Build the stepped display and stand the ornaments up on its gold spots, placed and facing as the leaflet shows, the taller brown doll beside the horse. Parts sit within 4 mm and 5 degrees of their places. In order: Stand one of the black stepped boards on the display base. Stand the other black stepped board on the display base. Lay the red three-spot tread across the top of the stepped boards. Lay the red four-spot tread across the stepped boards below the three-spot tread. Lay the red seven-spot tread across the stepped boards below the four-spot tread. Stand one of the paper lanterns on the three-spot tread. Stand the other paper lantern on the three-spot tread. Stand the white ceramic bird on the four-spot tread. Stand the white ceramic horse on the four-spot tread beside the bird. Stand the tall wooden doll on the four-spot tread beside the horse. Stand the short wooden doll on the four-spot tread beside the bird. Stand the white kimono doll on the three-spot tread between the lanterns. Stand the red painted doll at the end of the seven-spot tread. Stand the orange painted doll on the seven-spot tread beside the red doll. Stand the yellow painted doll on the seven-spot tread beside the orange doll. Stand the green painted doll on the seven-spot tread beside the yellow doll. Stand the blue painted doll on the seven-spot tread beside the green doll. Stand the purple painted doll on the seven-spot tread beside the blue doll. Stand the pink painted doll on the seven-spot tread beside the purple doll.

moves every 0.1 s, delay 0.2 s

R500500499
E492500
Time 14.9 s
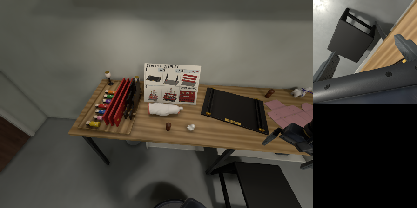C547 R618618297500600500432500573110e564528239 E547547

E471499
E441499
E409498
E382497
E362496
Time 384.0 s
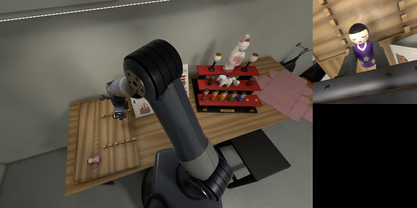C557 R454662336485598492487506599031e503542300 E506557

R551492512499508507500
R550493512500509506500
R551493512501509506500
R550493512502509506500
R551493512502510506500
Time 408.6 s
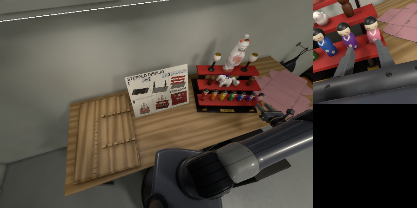C557 R670673362502526596600501497042e624588288 E506557

R473485479
R478488483
R484492488
R490495492
R495497496
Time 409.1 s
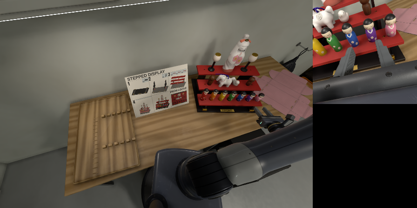C557 R658666351502526596600500497042e621575282 E506557

hold
R499499500
hold
hold
hold
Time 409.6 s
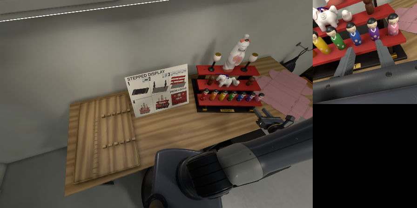C557 R656665350502526596600501498042e620574282 E506557

hold
hold
hold
hold
hold
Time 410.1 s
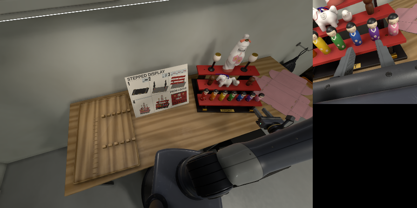C557 R657665350502526596600501498042e620574282 E506557

done
